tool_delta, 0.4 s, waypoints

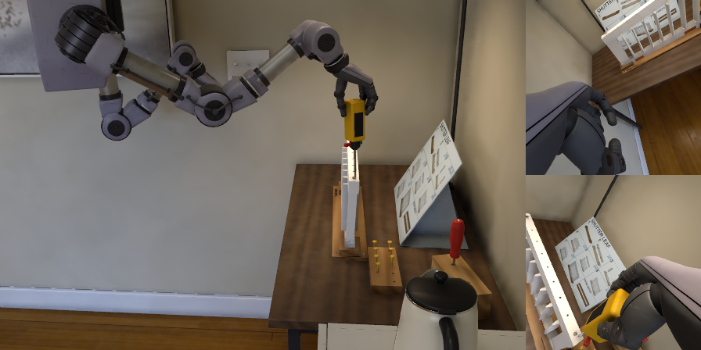R 222 430 1498, -1 100 -2, 91 1 42, 35, tips 16 22 124, 23 72 125, 5 72 125, -13 72 121, -32 67 109. L -189 546 1935, -13 99 3, -98 -12 -18, 9, tips 15 -29 108, 22 -63 109, 5 -43 74, -11 -40 66, -27 -37 60. Base. Camera 853, -1 37 93, 100 3 0

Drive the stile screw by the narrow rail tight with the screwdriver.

R501498509501501500486t506548477i498472491m500485496r500494499l500500500 L500501500500500500501t500500500i500500500m500500499r500500499l500500499 B500500500
